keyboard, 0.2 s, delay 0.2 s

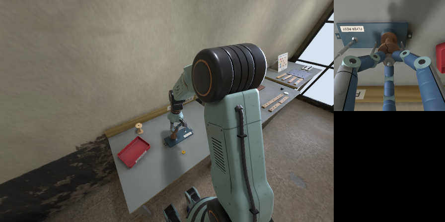R 50 582 466, -1 100 0, -100 -1 -4, 15, tips 0 -16 146, 13 7 147, -14 8 147. Base. Head -32 43. Camera 735, 0 68 73, 100 0 0

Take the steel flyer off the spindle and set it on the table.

> r17 s1 x15
